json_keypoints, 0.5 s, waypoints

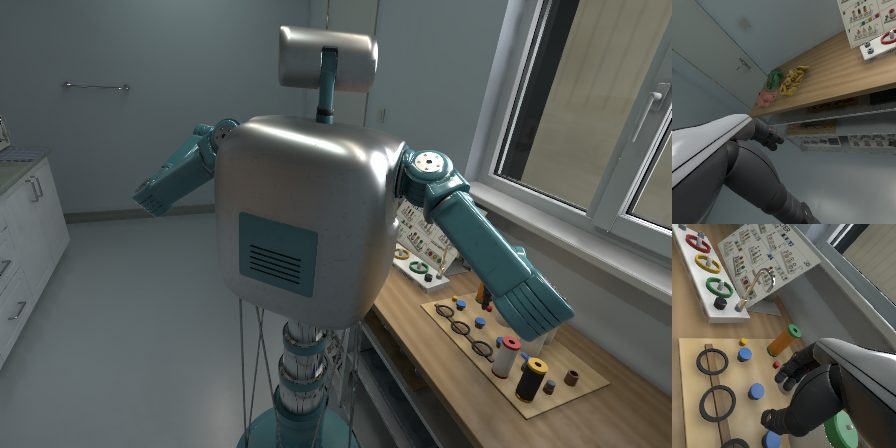R 255 -452 145, 1 1 -100, 99 -16 1, 37, tips 15 21 125, 23 72 126, 6 72 125. L 329 482 281, 0 0 -100, -100 0 0, 96, tips 15 12 123, 21 -106 124, 4 -106 125. Base. Camera -682 -318 741, 85 32 -43, 39 -92 8
{"right": {"points": [254.1, -454.0, 265.2, 227.2, -447.8, 145.0, 283.3, -456.8, 145.4], "thumb": [15.2, 20.6, 124.7], "index": [23.4, 72.4, 125.6], "middle": [6.0, 72.3, 125.3]}, "left": {"points": [328.8, 482.2, 401.4, 270.8, 482.1, 281.3, 386.8, 482.1, 281.4], "thumb": [15.1, 12.0, 123.1], "index": [21.2, -105.6, 124.2], "middle": [4.1, -106.2, 125.3]}, "base": [0.0, 0.0, 0.000]}

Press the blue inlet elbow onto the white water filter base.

{"right": {"points": [199.1, -558.9, 253.0, 174.8, -544.8, 132.9, 224.3, -572.7, 133.1], "thumb": [15.3, 19.9, 124.7], "index": [23.5, 72.7, 125.6], "middle": [6.0, 72.1, 125.2]}, "left": {"points": [329.0, 482.3, 401.5, 271.0, 482.3, 281.5, 387.0, 482.3, 281.4]}}
